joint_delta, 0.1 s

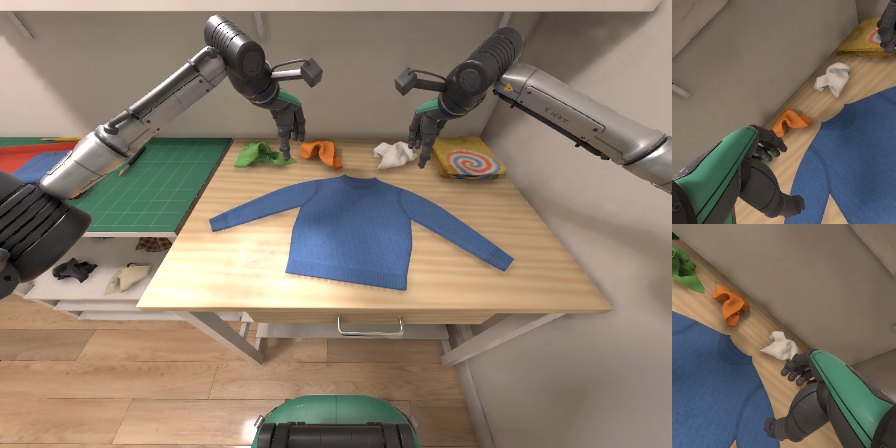R joints 89 46 -68 94 -123 78 -135, 631 -188 173, 0 -1 -100, 100 1 -1, 63, tips 15 8 125, 21 86 126, 4 86 125, -12 85 122, -28 86 109. L joints 86 31 -60 86 54 -80 34, 645 99 184, 0 0 -100, -97 23 0, 66, tips 15 -6 125, 21 -86 126, 4 -87 125, -12 -85 122, -28 -86 109. Torso joints 191. Base. Head 0 38. Camera 168 0 453, 66 0 -75, 0 -100 0

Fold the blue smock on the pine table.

R483484488467481467495493t500504500i500496500m500496500r500497500l500498500 L493469478445487547483493t500498500i500504500m500505500r500503500l500503500 B500500500
